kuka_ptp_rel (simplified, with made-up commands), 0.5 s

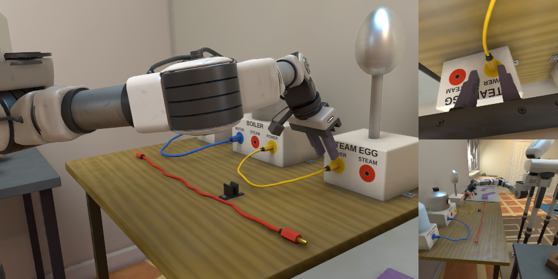R joints 55 97 -89 99 -102 66 -140, 866 -35 99, 50 7 -87, -14 99 0, 30. Torso joints 638. Base. Camera 301 -708 345, 36 90 -24, 92 -38 -5

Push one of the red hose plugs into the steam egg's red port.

PTP_REL {A1 5.04, A2 3.00, A3 0.40, A4 9.67, A5 -4.66, A6 7.98, A7 23.96}
GRIP(34.2)
